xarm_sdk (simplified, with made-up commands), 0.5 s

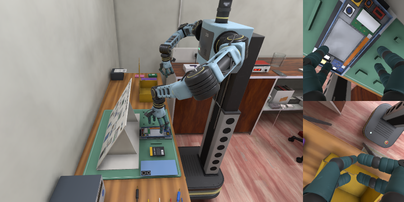R 271 -291 141, -12 -7 -99, -51 86 0, 0, tips 1 0 133, 19 13 106, -19 13 105, -19 -12 105. L 379 194 50, 0 -1 -100, 59 -81 0, 85, tips 19 50 131, 19 -52 132, -19 -51 132, -19 50 132. Base. Camera 458 913 676, -5 -84 -54, -100 5 2
right.set_servo_cartesian([270.8, -291.0, 140.6, -179.9, -8.3, -149.7])
right.set_gripper_position(0)
right.move_thumb(0.9, 0.0, 132.6)
right.move_index(18.6, 13.0, 105.9)
right.move_middle(-18.6, 12.5, 105.4)
right.move_ring(-18.6, -12.4, 105.2)
left.set_servo_cartesian([378.9, 194.3, 49.9, 179.8, 0.3, 36.1])
left.set_gripper_position(649)
left.move_thumb(18.8, 49.7, 131.2)
left.move_index(18.6, -51.8, 131.6)
left.move_middle(-18.6, -51.2, 131.5)
left.move_ring(-18.6, 50.3, 131.6)
base.move(0.0, 0.0, 0.0)

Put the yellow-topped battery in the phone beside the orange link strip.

right.set_servo_cartesian([270.9, -291.0, 140.5, -179.9, -8.3, -149.7])
right.move_thumb(0.8, -0.1, 132.6)
right.move_middle(-18.6, 13.0, 105.2)
right.move_ring(-18.6, -11.9, 105.7)
left.set_servo_cartesian([381.9, 261.4, 62.5, 179.9, 0.3, 64.1])
left.set_gripper_position(587)
left.move_thumb(18.8, 46.0, 131.2)
left.move_index(18.6, -46.0, 131.5)
left.move_middle(-18.6, -45.6, 131.5)
left.move_ring(-18.6, 46.2, 131.5)
base.move(-0.1, 0.1, 0.0)
